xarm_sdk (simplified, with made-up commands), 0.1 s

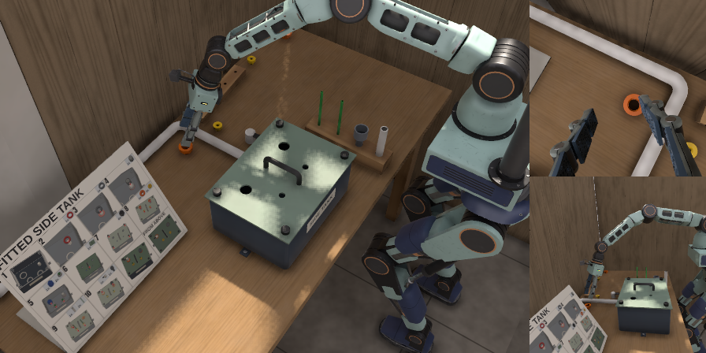R 724 296 114, 28 26 -92, 67 -74 0, 63. Base. Camera -113 1114 1324, 36 -52 -78, -82 -57 -1
arm.set_servo_cartesian([723.9, 296.2, 113.8, -179.8, -22.8, 42.2])
arm.set_gripper_position(390)
base.move(0.0, 0.0, 0.0)

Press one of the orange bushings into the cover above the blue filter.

arm.set_servo_cartesian([742.3, 284.7, 89.3, -179.9, -23.1, 45.1])
